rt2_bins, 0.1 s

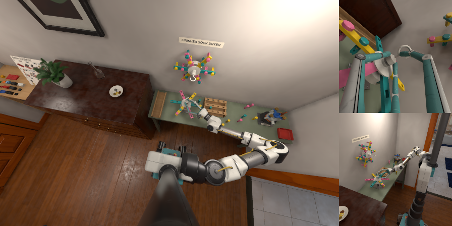R 538 -52 966, 55 83 -9, 77 -46 45, 30, tips 0 -23 199, 17 10 200, -18 10 199. Base. Camera 62 2 1853, 35 8 -93, 21 -98 -1

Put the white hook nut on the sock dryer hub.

0 128 128 128 128 128 128 234 128 128 128 128 128 128 128 128 128 128 128 128
